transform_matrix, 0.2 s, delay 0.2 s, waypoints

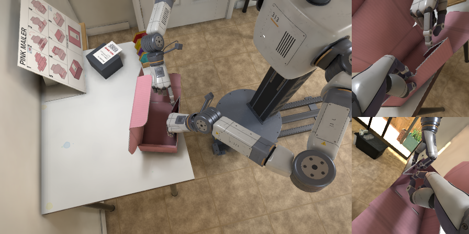R 520 -130 848, 5 21 -98, 26 94 21, 0, tips 32 78 95, 29 110 120, 5 40 64, -10 38 59, -22 37 55. L 556 28 851, 4 -4 -100, -68 73 -5, 0, tips 15 -38 124, 20 -51 125, 3 -47 123, -12 -45 121, -28 -49 109. Camera 717 344 1761, -18 -36 -92, -87 49 -2
right matrix: -0.963 0.264 0.053 0.520 0.269 0.941 0.207 -0.130 0.005 0.213 -0.977 0.848; gripper: 0.000; thumb: 0.032 0.078 0.095; index: 0.029 0.110 0.120; middle: 0.005 0.040 0.064; ring: -0.010 0.038 0.059; little: -0.022 0.037 0.055
left matrix: -0.735 -0.677 0.035 0.556 -0.678 0.734 -0.038 0.028 0.000 -0.052 -0.999 0.851; gripper: 0.000; thumb: 0.015 -0.038 0.124; index: 0.020 -0.051 0.125; middle: 0.003 -0.047 0.123; ring: -0.012 -0.045 0.121; little: -0.028 -0.049 0.109

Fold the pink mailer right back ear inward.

right matrix: -0.893 0.441 0.089 0.506 0.450 0.873 0.188 -0.191 0.005 0.208 -0.978 0.874; index: 0.029 0.110 0.121; middle: 0.005 0.040 0.065; little: -0.021 0.037 0.055
left matrix: -0.731 -0.682 0.031 0.556 -0.683 0.730 -0.030 0.030 -0.003 -0.043 -0.999 0.846; thumb: 0.016 -0.065 0.111; index: 0.019 -0.030 0.115; middle: 0.005 -0.037 0.117; ring: -0.012 -0.044 0.120
